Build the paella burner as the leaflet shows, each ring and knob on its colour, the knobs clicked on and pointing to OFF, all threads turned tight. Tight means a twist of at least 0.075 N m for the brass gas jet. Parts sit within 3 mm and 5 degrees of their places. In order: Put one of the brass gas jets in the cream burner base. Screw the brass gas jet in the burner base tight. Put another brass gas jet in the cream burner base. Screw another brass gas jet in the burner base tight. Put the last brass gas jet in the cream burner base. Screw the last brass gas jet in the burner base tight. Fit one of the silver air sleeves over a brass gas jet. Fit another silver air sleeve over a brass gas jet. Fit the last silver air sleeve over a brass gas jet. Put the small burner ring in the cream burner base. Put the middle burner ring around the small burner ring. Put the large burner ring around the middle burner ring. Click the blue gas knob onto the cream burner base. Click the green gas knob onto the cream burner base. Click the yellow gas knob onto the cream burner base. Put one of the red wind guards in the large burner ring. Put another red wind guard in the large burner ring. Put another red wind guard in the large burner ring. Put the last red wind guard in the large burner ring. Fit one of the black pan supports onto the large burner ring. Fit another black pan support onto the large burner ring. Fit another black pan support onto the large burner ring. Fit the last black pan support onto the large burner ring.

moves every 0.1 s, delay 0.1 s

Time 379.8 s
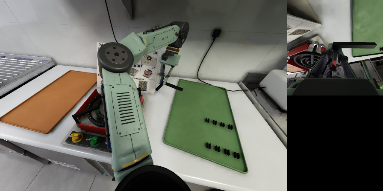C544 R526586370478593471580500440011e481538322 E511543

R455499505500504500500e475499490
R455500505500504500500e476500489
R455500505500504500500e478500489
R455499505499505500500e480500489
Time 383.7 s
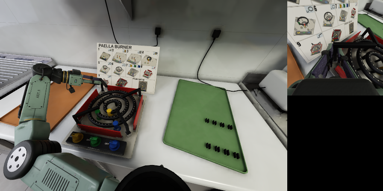C544 R432597383576549543556485419011e420591276 E511543

R499506493510500497500e498519484
R499507494509500497500
R499509496507500498500
R499509497504500499500
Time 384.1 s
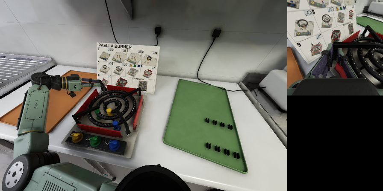C544 R432599380577539550556496417011e419598269 E511543

R499508498
R500506499
R500504500
hold
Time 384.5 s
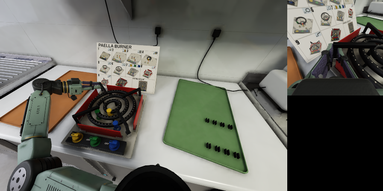C544 R431603379577537552556499417011e419602268 E511543

hold
R500501500500500500510
hold
R500500500
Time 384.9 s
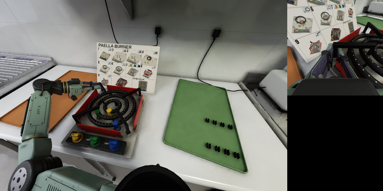C544 R431603379577537551556499417013e419603268 E511543

hold
hold
hold
R498499498
R495496496
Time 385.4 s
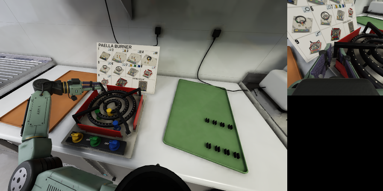C544 R431603379577537551556499417022e419603268 E511543

R491490494
R490483493500500501500
R495474490498500502500e494480496
R503465488496500505538e493474492
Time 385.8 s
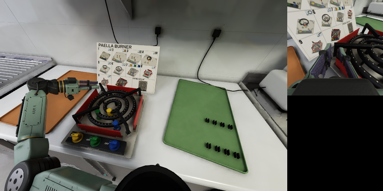C544 R428599377577537551556499417022e419600267 E511543

R518457483494501509500e492466487
R532454478491501514500e492456484
R544454472488500518500e494446482
R549460468486500520500e499441483
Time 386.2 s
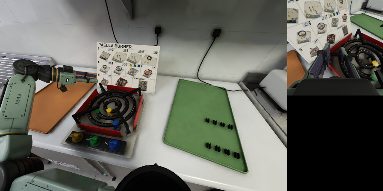C544 R435581370571552547556499417033e415585261 E511543

R553469466485501522500e504438487
R553481466484501522500e509441492
R554490466484501522500e513443497
R553497465484500522500e516449503
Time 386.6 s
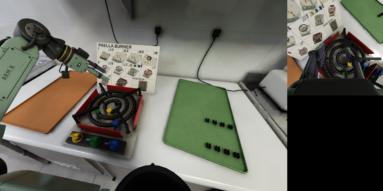C544 R456569356550580533556499417060e416561255 E511543

R551501466485500522500e516463516
R552501466484501522500e516475532
R547500470486501520500e515487544
R539500475488501516500e514496546
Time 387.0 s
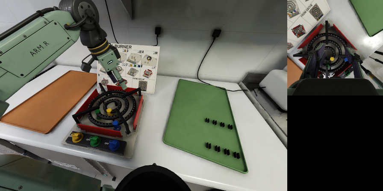C544 R479568341520597513556500417060e423543261 E511543

R527500482491501511500e512500538
R516500489494501507500e509498523
R508500495e505498510
hold
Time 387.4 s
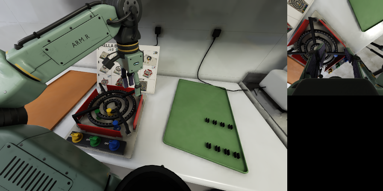C544 R491568332501600501556500417060e428541276 E511543

hold
hold
hold
hold
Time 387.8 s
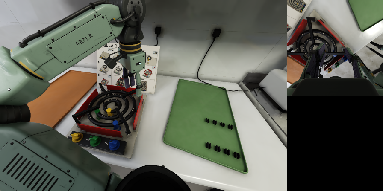C544 R492568332500600500556500417060e429541277 E511543

hold
hold
hold
hold
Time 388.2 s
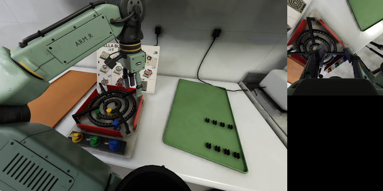C544 R492568332501600500556500417060e429541277 E511543

hold
hold
hold
hold
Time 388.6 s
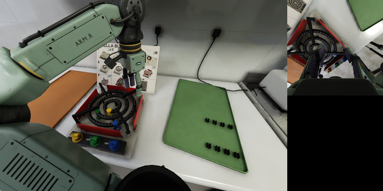C544 R492568332501600500556500417060e429541277 E511543

done
